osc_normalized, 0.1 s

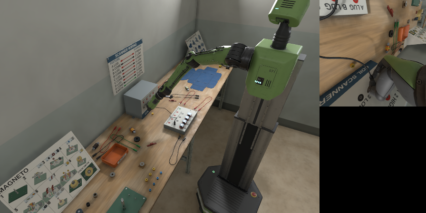R 160 -730 98, -21 -80 -56, 87 11 -49, 1, tips 19 35 107, 19 56 108, 6 45 63, -10 43 56. Base. Camera 1107 136 1059, -62 -50 -61, -61 79 -1

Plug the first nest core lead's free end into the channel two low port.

[0.008, 0.017, 0.014, -0.006, -0.004, -0.002, 0.99, 0.000, 0.000, 0.000, 0.000, 0.000, 0.000, 0.000, 0.000, 0.000, 0.000, 0.000, 0.000, 0.000, 0.000, 0.000]
